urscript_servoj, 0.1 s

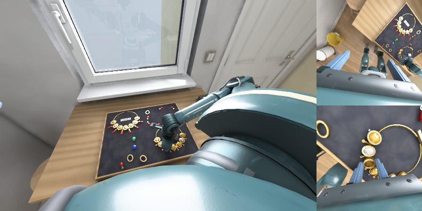R joints 52 69 -95 131 -129 70 33, 265 -258 843, 1 -1 -100, 60 -80 1, 36. L joints 136 37 -104 100 -52 98 -119, 389 150 1276, 0 0 -100, 0 -100 0, 110. Torso joints 471. Base. Head -39 44. Camera 93 -52 1403, 56 -46 -69, -63 -77 0
servoj([0.9070, 1.2036, -1.6569, 2.2817, -2.2545, 1.2244, 0.5752]) # right
rq_move(173) # right
servoj([2.3715, 0.6521, -1.8160, 1.7534, -0.9112, 1.7163, -2.0692]) # left
rq_move(0) # left
set_torso([0.471])
set_base([0.000, 0.000, 0.0000])
set_head([-0.6875, 0.7670])

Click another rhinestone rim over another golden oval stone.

rq_move(149) # right
set_base([0.000, 0.000, 0.0003])
set_head([-0.6851, 0.7663])
